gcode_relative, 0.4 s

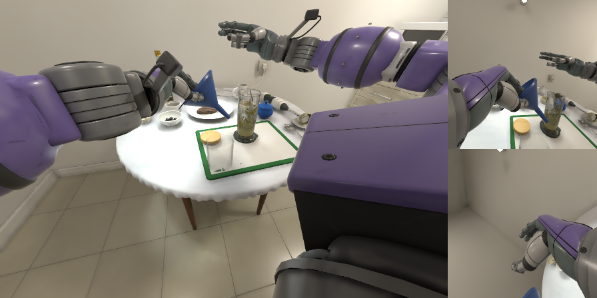R 432 -509 1143, 64 76 7, 74 -64 18, 60, tips 15 9 124, 24 84 126, 6 84 125, -10 40 66. L 415 -344 1030, -14 -79 -60, -76 48 -44, 0, tips 15 -40 124, 21 -53 125, 4 -53 125, -12 -57 121. Camera 173 -72 1157, 41 -66 -64, -85 -53 0

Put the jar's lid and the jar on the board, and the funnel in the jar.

T1 G91 G1 X0.0 Y0.0 Z0.0 A0.0 B0.0 C0.0 S60.4
T2 G91 G1 X-20.0 Y-0.8 Z-8.6 A7.9 B-16.2 C-4.6 S0.0
